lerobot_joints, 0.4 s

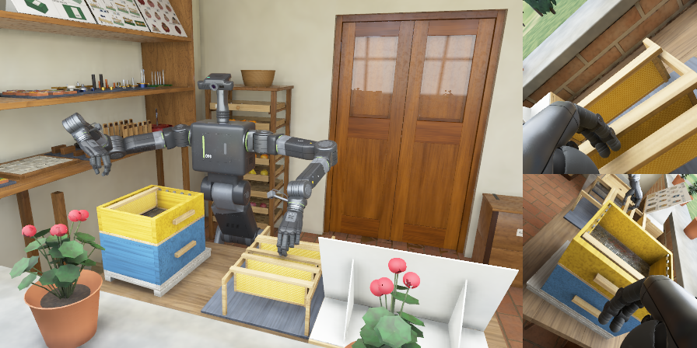R joints 75 51 -41 74 104 -105 -57, 478 -328 360, 0 0 -100, 9 100 0, 27, tips 15 25 124, 24 68 126, 6 68 126, -10 40 66, -21 39 60. L joints 89 76 -103 87 78 -37 19, 517 481 170, 5 0 -100, -100 0 -5, 27, tips 15 -25 124, 23 -67 125, 7 -68 125, -10 -40 66, -22 -39 60. Torso joints 383. Base. Camera 1663 798 785, -91 -32 -27, -34 94 1
{"right_j1.pos": 75.0, "right_j2.pos": 51.3, "right_j3.pos": -40.8, "right_j4.pos": 74.0, "right_j5.pos": 104.3, "right_j6.pos": -105.4, "right_j7.pos": -57.3, "right_grip.pos": 28, "right_thumb_x.pos": 15.0, "right_thumb_y.pos": 25.5, "right_thumb_z.pos": 124.5, "right_index_x.pos": 24.2, "right_index_y.pos": 67.7, "right_index_z.pos": 125.8, "right_middle_x.pos": 6.0, "right_middle_y.pos": 67.8, "right_middle_z.pos": 125.6, "right_ring_x.pos": -10.0, "right_ring_y.pos": 40.0, "right_ring_z.pos": 66.0, "right_little_x.pos": -21.0, "right_little_y.pos": 38.8, "right_little_z.pos": 59.8, "left_j1.pos": 88.8, "left_j2.pos": 75.6, "left_j3.pos": -103.4, "left_j4.pos": 87.2, "left_j5.pos": 78.1, "left_j6.pos": -36.5, "left_j7.pos": 18.8, "left_grip.pos": 29, "left_thumb_x.pos": 14.9, "left_thumb_y.pos": -25.3, "left_thumb_z.pos": 124.4, "left_index_x.pos": 23.3, "left_index_y.pos": -67.3, "left_index_z.pos": 125.4, "left_middle_x.pos": 6.5, "left_middle_y.pos": -68.0, "left_middle_z.pos": 125.3, "left_ring_x.pos": -10.0, "left_ring_y.pos": -40.1, "left_ring_z.pos": 65.9, "left_little_x.pos": -21.6, "left_little_y.pos": -38.8, "left_little_z.pos": 59.7, "t1.pos": 382.5, "forward.pos": 0.0, "left.pos": 0.0, "turn_left.pos": 0.0}

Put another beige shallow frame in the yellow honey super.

{"right_j1.pos": 75.0, "right_j2.pos": 51.3, "right_j3.pos": -40.8, "right_j4.pos": 74.1, "right_j5.pos": 104.3, "right_j6.pos": -105.4, "right_j7.pos": -57.2, "right_grip.pos": 28, "right_thumb_x.pos": 14.9, "right_thumb_y.pos": 25.3, "right_thumb_z.pos": 124.5, "right_index_x.pos": 24.3, "right_index_y.pos": 67.7, "right_index_z.pos": 125.8, "right_middle_x.pos": 6.0, "right_middle_y.pos": 67.8, "right_middle_z.pos": 125.5, "right_ring_x.pos": -10.1, "right_ring_y.pos": 40.1, "right_ring_z.pos": 65.5, "right_little_x.pos": -20.6, "right_little_y.pos": 38.7, "right_little_z.pos": 59.8, "left_j1.pos": 88.8, "left_j2.pos": 75.2, "left_j3.pos": -103.3, "left_j4.pos": 87.2, "left_j5.pos": 77.7, "left_j6.pos": -36.7, "left_j7.pos": 19.3, "left_grip.pos": 28, "left_thumb_x.pos": 15.0, "left_thumb_y.pos": -25.4, "left_thumb_z.pos": 124.4, "left_index_x.pos": 23.2, "left_index_y.pos": -66.8, "left_index_z.pos": 125.4, "left_middle_x.pos": 6.5, "left_middle_y.pos": -68.0, "left_middle_z.pos": 125.2, "left_ring_x.pos": -10.0, "left_ring_y.pos": -40.0, "left_ring_z.pos": 65.8, "left_little_x.pos": -21.2, "left_little_y.pos": -39.3, "left_little_z.pos": 59.3, "t1.pos": 382.5, "forward.pos": 0.0, "left.pos": 0.0, "turn_left.pos": 0.0}
